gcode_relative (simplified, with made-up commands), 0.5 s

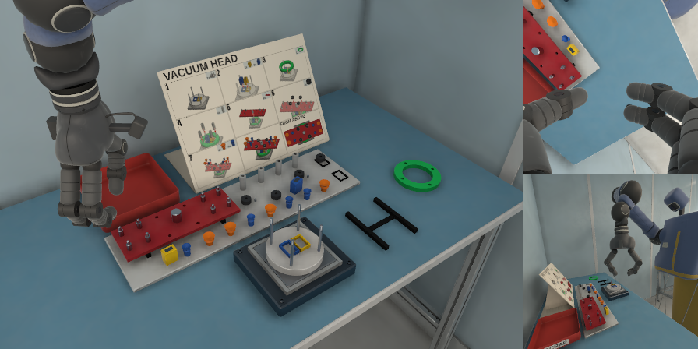R 686 231 266, -2 -1 -100, -84 54 2, 46, tips 0 -41 168, 15 27 160, -15 27 160. Base. Camera 101 261 755, 70 -35 -63, -45 -89 0

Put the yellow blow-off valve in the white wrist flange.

G91 G1 X30.0 Y-41.6 Z-72.5 A0.4 B0.4 C18.8 S25.0
M100 (thumb) 0.0 11.5 -3.7
M100 (index) 0.0 -3.0 -0.2
M100 (middle) 0.0 -2.2 -0.2
